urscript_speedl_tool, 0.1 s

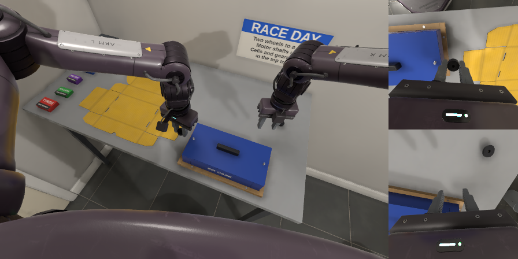R 269 547 371, 0 100 0, 100 0 -8, 41. L -48 534 338, 0 100 0, -86 0 51, 25. Base. Head 7 57. Camera 639, 0 84 54, 100 0 0

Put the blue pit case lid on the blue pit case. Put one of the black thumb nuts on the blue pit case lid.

speedl(in_tool([0.127, 0.185, 0.065, 0.05, -0.01, -0.35]), a=5) # right
rq_move(159) # right
speedl(in_tool([-0.043, -0.101, -0.045, 0.00, 0.00, 0.00]), a=5) # left
rq_move(252) # left
set_base([0.000, 0.000, 0.00])
set_head([0.00, 0.00])
